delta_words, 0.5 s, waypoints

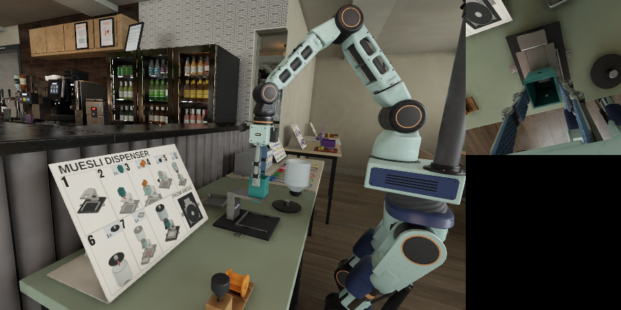R 102 208 761, 1 100 1, 40 -1 92, 54. Base. Camera 383, 1 17 98, 100 -5 0

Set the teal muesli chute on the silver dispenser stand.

R up 3 tipaway 0 open 15 B500500500
